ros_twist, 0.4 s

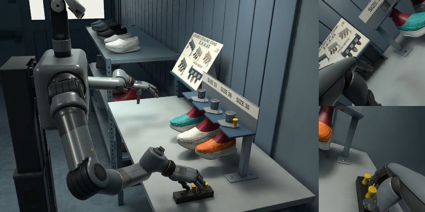R 520 -211 50, 35 15 -93, 88 -40 26, 29, tips 17 25 123, 26 70 125, 6 70 125, -15 69 121. L 445 533 145, 33 20 -92, -94 0 -34, 96, tips 17 12 122, 29 -105 124, 6 -107 125, -18 -107 121. Base. Camera 189 -1221 834, 17 91 -38, 98 -18 2

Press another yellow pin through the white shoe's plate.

right_twist: {linear: {x: 0.002, y: -0.002, z: -0.001}, angular: {x: 0.00, y: 0.01, z: 0.00}}
right_gripper: {position: 0.017}
right_thumb: {thumb_x: -0.001, thumb_y: 0.008, thumb_z: 0.000}
right_index: {index_x: -0.001, index_y: -0.014, index_z: 0.001}
right_middle: {middle_x: 0.000, middle_y: -0.016, middle_z: 0.001}
right_ring: {ring_x: 0.001, ring_y: -0.015, ring_z: 0.000}
left_twist: {linear: {x: 0.000, y: 0.000, z: 0.000}, angular: {x: 0.00, y: 0.00, z: 0.00}}
left_gripper: {position: 0.096}
left_thumb: {thumb_x: 0.000, thumb_y: 0.000, thumb_z: 0.000}
left_index: {index_x: 0.000, index_y: 0.000, index_z: 0.000}
left_middle: {middle_x: 0.000, middle_y: 0.000, middle_z: 0.000}
left_ring: {ring_x: 0.000, ring_y: 0.000, ring_z: 0.000}
cmd_vel: {linear: {x: 0.000, y: 0.000}, angular: {z: 0.000}}
